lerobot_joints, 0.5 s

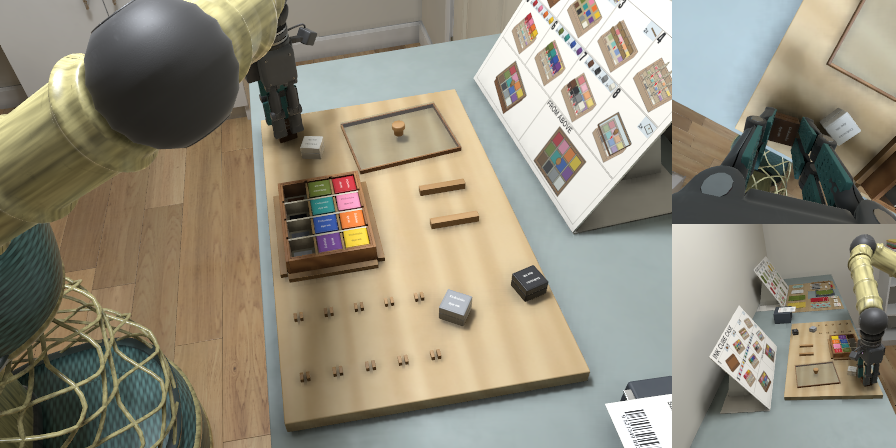R joints 125 25 63 112 117 70 71, 623 26 58, 0 1 -100, 8 -100 -1, 32. Torso joints 444. Camera 499 -866 691, 15 69 -71, 95 -30 -10
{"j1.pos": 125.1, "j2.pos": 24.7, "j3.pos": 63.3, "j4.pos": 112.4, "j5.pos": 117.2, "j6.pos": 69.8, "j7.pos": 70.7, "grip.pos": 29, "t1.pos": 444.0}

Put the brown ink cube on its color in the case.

{"j1.pos": 126.8, "j2.pos": 25.2, "j3.pos": 64.5, "j4.pos": 111.7, "j5.pos": 119.3, "j6.pos": 71.9, "j7.pos": 69.6, "grip.pos": 0, "t1.pos": 444.0}
